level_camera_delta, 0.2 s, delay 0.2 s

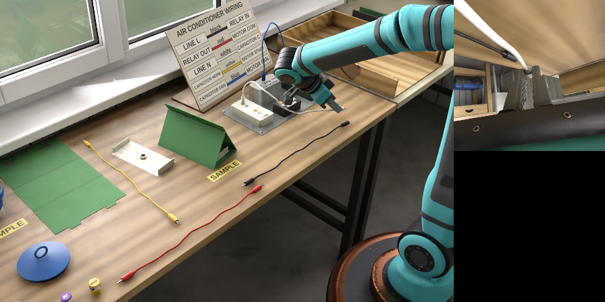R 329 832 1326, 68 71 18, -26 0 97, 10. Base. Camera 885, 0 60 80, 100 0 0

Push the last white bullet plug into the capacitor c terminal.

R464381499493516540490 B500500500
